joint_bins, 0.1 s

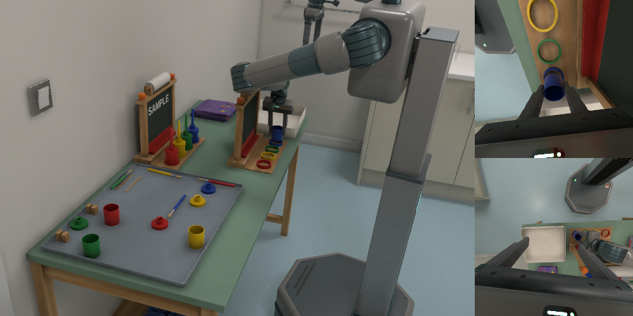R joints 105 75 -91 131 -79 97 -123, 423 -385 1190, 1 0 -100, 0 100 0, 128. L joints 66 -3 -106 86 62 -60 17, 471 -206 832, 4 -26 -97, 98 18 -1, 49. Torso joints 849. Base. Camera -208 1606 1671, 38 -80 -46, -89 -46 6

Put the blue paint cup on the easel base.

128 128 128 128 128 128 128 255 127 128 128 127 128 129 127 93 128 128 128 128
